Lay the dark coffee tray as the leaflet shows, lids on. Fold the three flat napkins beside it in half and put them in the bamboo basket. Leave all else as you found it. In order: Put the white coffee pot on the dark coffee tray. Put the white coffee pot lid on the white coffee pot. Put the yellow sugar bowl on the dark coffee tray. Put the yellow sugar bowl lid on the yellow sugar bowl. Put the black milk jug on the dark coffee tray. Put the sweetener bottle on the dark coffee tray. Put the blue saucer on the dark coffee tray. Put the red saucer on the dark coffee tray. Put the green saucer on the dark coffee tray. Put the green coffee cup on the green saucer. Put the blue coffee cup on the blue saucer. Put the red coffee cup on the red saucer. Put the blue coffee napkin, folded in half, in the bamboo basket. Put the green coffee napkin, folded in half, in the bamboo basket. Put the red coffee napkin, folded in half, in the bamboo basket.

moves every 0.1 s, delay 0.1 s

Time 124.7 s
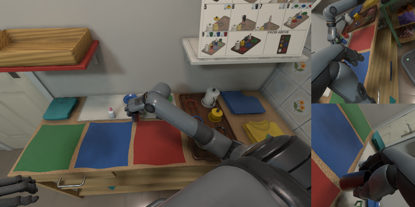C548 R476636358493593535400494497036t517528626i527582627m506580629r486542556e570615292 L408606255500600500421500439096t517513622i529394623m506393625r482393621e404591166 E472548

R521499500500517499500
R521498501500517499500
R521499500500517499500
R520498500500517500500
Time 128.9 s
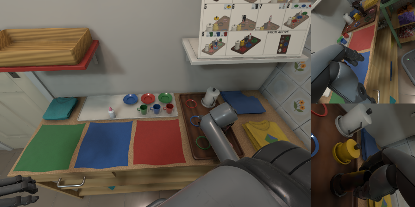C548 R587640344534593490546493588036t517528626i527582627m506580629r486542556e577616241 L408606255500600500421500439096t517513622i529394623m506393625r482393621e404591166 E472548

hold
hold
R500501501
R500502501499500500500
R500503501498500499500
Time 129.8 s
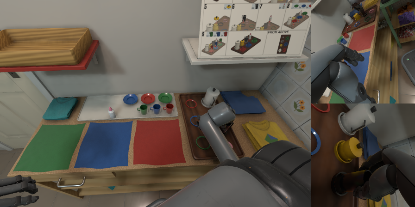C548 R587642344536592486546495589036t517528626i527582627m506580629r486542556e578617243 L408606255500600500421499439096t517513622i529394623m506393625r482393621e404591166 E472548

R500505500
R500505500
R500506500
R500506500
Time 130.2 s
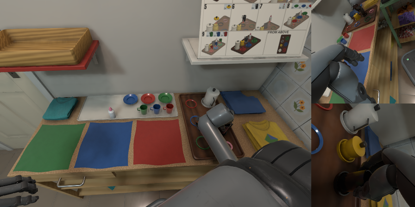C548 R587645345537592485546495589036t517528626i527582627m506580629r486542556e577617243 L408606255500600500421500439096t517513622i529394623m506393625r482393621e404591166 E472548

R500505499
R500505499
R500504500
R500503500
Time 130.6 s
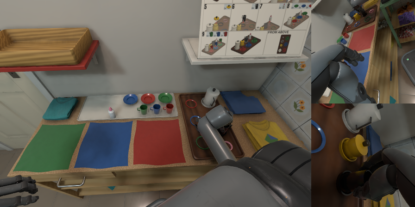C548 R587647345537592486546495589036t517528626i527582627m506580629r486542556e577617242 L408606255500600500421500439096t517513622i529394623m506393625r482393621e404591166 E472548

R500500500
hold
hold
hold
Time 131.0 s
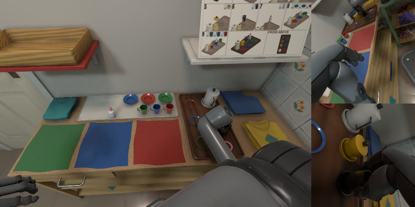C548 R587647344537592486546495589036t517528626i527582627m506580629r486542556e577617242 L408606255500600500421500439096t517513622i529394623m506393625r482393621e404591166 E472548

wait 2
Rt502490500i500504500m500505500
Rt507484500i501506500m500508500
Rt507481500i501508500m500508500
Rt504482499i500504499m500505499
Rt498488498i500504499m500503498
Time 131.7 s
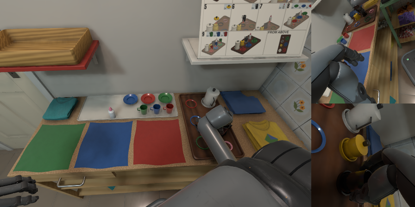C548 R587647344537592486546495589056t523515626i527587627m506586629r486542556e577617242 L408606255500600500421500439096t517513622i529394623m506393625r482393621e404591166 E472548

Rt496494498i500504499m500503498
Rt496500499i500503499m500502498
Rt498502499m500500499
Rm500499499
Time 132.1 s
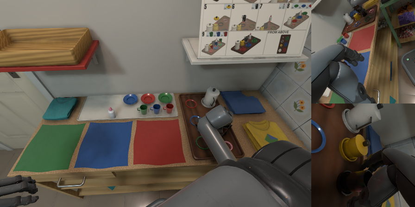C548 R587647344537592486546495589070t520505624i528592626m506590626r486542556e577617242 L408606255500600500421500439096t517513622i529394623m506393625r482393621e404591166 E472548

Rt500502500i500499500m500498499
R501500500
Rm500499499
R500499500
R500492501
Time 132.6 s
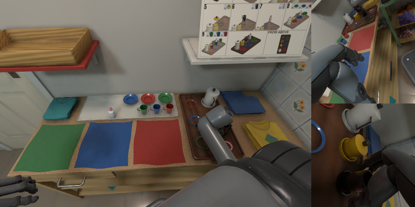C548 R587647344537592485546495589066t520507624i528591626m506588625r486542556e577617242 L408606255500600500421500439096t517513622i529394623m506393625r482393621e404591166 E472548

R499483502
R496473503501499500500
R489467505502497501500
R474477508505494503500
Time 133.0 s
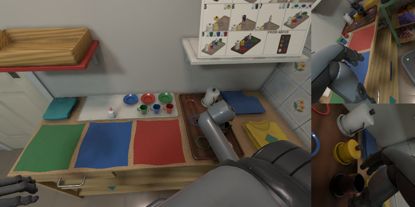C548 R585636346537592488544494589066t520507624i528591626m506588625r486542556e577618245 L408606255500600500421499439096t517513622i529394623m506393625r482393621e404591166 E472548

R461492511509491504500
R454499512510490505500e494502497
R453500512510490505500e495502498
R454500512510490505500e494502499
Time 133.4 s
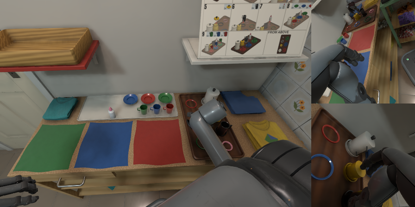C548 R569634350532595503534486593066t520507624i528591626m506588625r486542556e575619245 L408606255500600500421500439096t517513622i529394623m506393625r482393621e404591166 E472548

R453500512510489505500
R453500511508488505500
R453500510506487504500
R453500508503486503500
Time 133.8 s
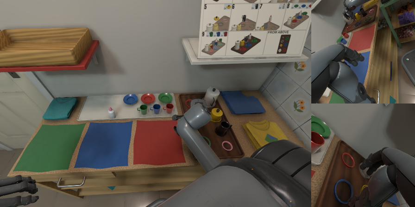C548 R548634356524595520519475595066t520507624i528591626m506588625r486542556e572620246 L408606255500600500421499439096t517513622i529394623m506393625r482393621e404591166 E472548

R453500507501485502500
R454500506499484502500e498503518
R454500505498484501500e498503521
R455499504497483500500
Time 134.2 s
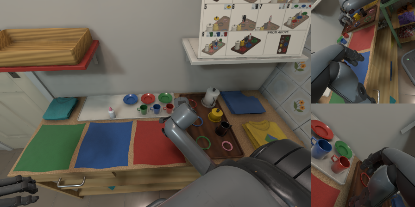C548 R528634359517595525498475597066t520507624i528591626m506588625r486542556e570622252 L408606255500600500421500439096t517513622i529394623m506393625r482393621e404591166 E472548

R456499503497483500500
R455499503497483500500
R455499504497483500500
R456499504497483501500
